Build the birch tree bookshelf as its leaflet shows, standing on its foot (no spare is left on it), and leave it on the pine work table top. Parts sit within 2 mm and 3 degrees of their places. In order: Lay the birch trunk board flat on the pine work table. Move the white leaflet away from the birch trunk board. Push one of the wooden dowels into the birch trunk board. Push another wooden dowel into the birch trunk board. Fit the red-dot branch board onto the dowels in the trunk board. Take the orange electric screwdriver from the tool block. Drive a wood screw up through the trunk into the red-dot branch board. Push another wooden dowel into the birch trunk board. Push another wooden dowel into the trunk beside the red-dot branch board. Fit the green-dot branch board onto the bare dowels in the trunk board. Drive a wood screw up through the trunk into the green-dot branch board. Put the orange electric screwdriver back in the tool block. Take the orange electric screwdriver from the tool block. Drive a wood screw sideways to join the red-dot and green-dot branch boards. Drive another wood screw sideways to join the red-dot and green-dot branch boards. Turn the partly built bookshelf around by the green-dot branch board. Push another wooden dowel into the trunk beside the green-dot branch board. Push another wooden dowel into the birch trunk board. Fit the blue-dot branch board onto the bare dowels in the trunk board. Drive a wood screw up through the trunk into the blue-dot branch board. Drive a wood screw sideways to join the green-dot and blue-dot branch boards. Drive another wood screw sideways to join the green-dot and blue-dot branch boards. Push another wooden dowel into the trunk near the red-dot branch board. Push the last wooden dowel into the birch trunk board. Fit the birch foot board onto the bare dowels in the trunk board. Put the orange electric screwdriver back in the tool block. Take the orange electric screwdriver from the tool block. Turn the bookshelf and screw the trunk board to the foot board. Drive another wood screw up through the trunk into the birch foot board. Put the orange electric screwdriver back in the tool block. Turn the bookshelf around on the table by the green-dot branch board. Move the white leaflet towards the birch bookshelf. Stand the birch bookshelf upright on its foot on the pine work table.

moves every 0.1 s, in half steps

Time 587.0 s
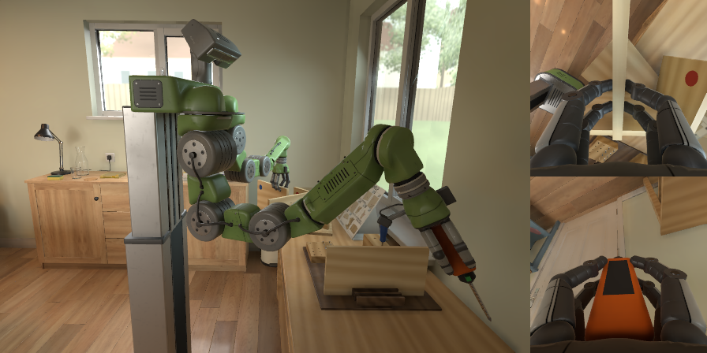C512 R592571385552583481534500594030t519478645i518524645m482526646r482475646e506568420 L523608669497600503583501556008t519512645i518488646m482488646r482511645e493563599

L502498492
L504498488
L504498486
L504498486
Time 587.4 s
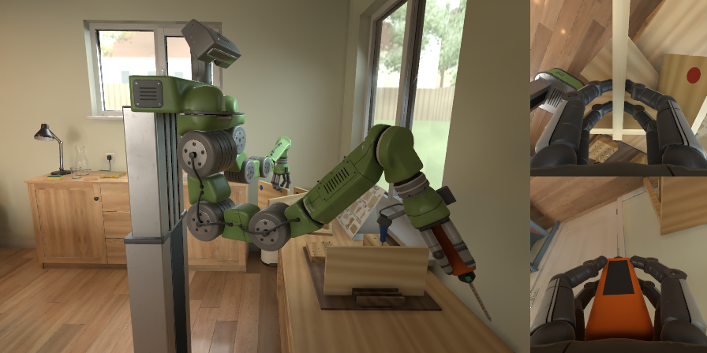C512 R592571385552583481534500594030t519478645i518524645m482526646r482475646e506569420 L525608668497600503583500556008t519511645i518488646m482488646r482511645e493564598

L504500488504500502500
L504500490
L502502492
L500502494
